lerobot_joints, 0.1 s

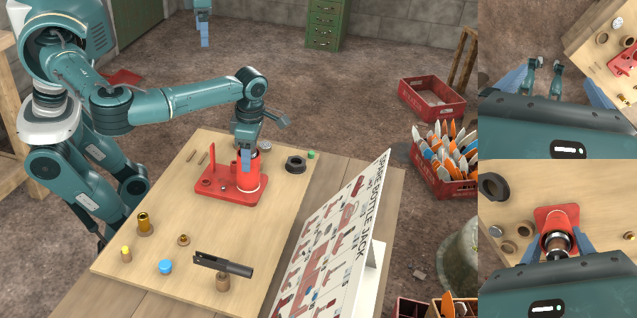R joints 88 67 -90 86 -91 89 -138, 479 -430 115, 0 0 -100, -40 -92 0, 58. L joints 120 4 -98 82 -59 89 -105, 413 -54 287, 0 0 -100, 0 -100 0, 110. Torso joints 401. Base. Camera 296 -1338 828, 14 78 -61, 99 -17 0
{"right_j1.pos": 87.9, "right_j2.pos": 67.1, "right_j3.pos": -89.5, "right_j4.pos": 85.8, "right_j5.pos": -90.9, "right_j6.pos": 88.6, "right_j7.pos": -138.0, "right_grip.pos": 53, "left_j1.pos": 120.1, "left_j2.pos": 4.2, "left_j3.pos": -98.2, "left_j4.pos": 81.9, "left_j5.pos": -59.5, "left_j6.pos": 89.1, "left_j7.pos": -104.7, "left_grip.pos": 100, "t1.pos": 400.8, "forward.pos": 0.0, "left.pos": 0.0, "turn_left.pos": 0.0}

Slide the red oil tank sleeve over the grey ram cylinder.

{"right_j1.pos": 87.8, "right_j2.pos": 67.4, "right_j3.pos": -89.4, "right_j4.pos": 86.2, "right_j5.pos": -90.9, "right_j6.pos": 88.1, "right_j7.pos": -137.9, "right_grip.pos": 73, "left_j1.pos": 120.1, "left_j2.pos": 4.2, "left_j3.pos": -98.2, "left_j4.pos": 81.9, "left_j5.pos": -59.5, "left_j6.pos": 89.1, "left_j7.pos": -104.7, "left_grip.pos": 100, "t1.pos": 401.0, "forward.pos": 0.0, "left.pos": 0.1, "turn_left.pos": 0.0}
